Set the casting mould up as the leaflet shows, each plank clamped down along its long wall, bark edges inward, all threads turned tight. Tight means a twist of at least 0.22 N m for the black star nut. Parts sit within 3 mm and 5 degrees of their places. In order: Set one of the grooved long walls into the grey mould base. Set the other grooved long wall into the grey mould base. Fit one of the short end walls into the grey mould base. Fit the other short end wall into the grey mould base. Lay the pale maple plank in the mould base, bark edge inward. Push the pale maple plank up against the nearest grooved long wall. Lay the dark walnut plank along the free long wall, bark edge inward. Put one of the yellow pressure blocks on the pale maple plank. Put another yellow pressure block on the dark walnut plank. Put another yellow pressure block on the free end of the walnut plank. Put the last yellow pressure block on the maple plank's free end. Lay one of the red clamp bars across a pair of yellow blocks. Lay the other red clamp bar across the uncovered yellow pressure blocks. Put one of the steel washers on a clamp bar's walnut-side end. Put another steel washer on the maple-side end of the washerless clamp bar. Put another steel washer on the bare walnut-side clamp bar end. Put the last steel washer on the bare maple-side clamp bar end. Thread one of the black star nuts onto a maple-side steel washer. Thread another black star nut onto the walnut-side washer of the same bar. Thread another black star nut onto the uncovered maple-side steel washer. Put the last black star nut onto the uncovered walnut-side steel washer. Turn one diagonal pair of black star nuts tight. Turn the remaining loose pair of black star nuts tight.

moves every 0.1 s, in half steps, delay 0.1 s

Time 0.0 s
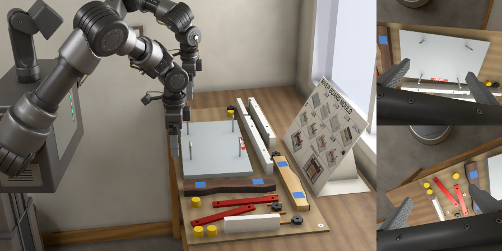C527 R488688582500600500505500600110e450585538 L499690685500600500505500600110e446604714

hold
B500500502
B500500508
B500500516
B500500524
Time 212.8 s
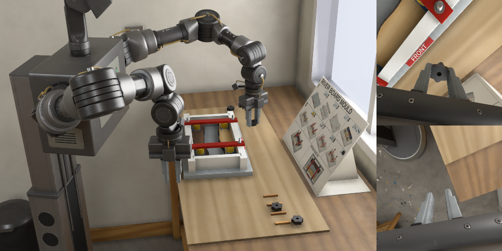C527 R486697548500600500600500493023e451609500 L558733703501600500577499564030e516642741

L457468560501388502500e458480559
L460468558501394502500e457486558
L467474550498410501500e463492547
L476480538500432500500e471486533
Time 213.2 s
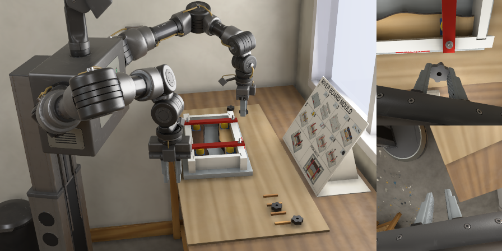C527 R486697548500600500600500493023e451609500 L551727713500600500522500598030e508638753

L484490521501462502500e484486516
L494496506501484502500e495490503
hold
hold
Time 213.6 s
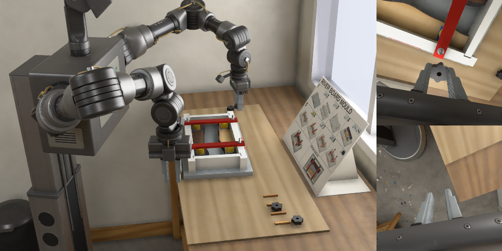C527 R486697548500600500600500493023e452609500 L547724720500600500482500598030e504636758

hold
L485502497499492498500
L471506494499484498500
L465512493500480500500
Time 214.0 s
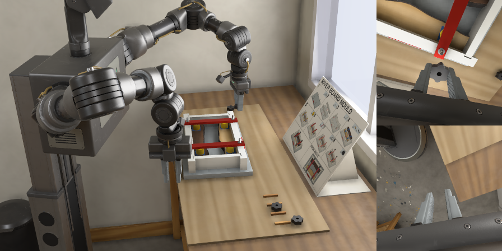C527 R486697548500600500600500493023e451609500 L546724720500600500480500598030e504636758

L473518493500484500500
L485520495
L495518499
L500516500
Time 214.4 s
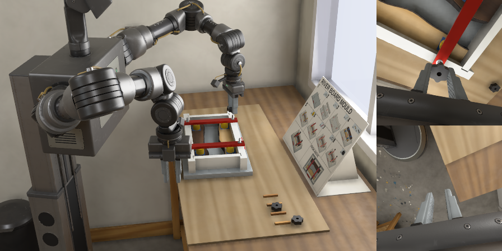C527 R486697548500600500600500493023e451609500 L541727718500600500470500595030e502638760

L500514500
L498512501
L498512501
hold
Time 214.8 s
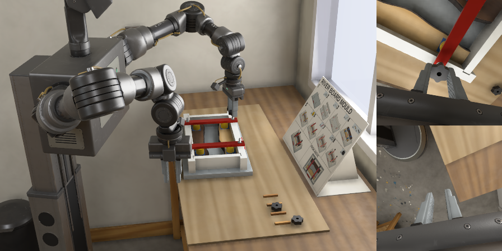C527 R486697548500600500600500493023e451609500 L541730718500600500470500595030e502639760

hold
hold
hold
L500506500
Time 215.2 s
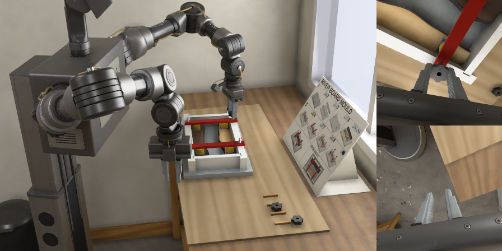C527 R486697548500600500600500493023e451609500 L541731718500600500470500595030e503640760

L500512500
L500512500
hold
hold
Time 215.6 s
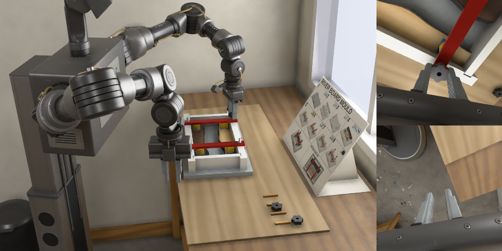C527 R486697548500600500600500493023e451609500 L541733719500600500470500595030e503641760

L499502498500544500500
L499504498500590500500e501488497
L499504498500618500500
L499504498500622500500
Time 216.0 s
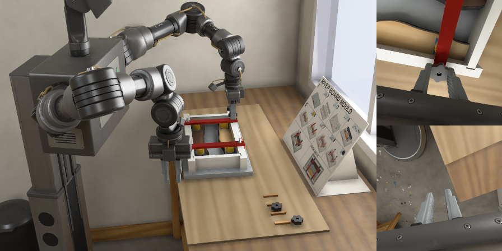C527 R486697548500600500600500493023e451609500 L541733719500600500496500600030e503640760

L499504498500624500500
L499502498500622500500e501486495
L499502498500624500500
L499504498500622500500e500500500
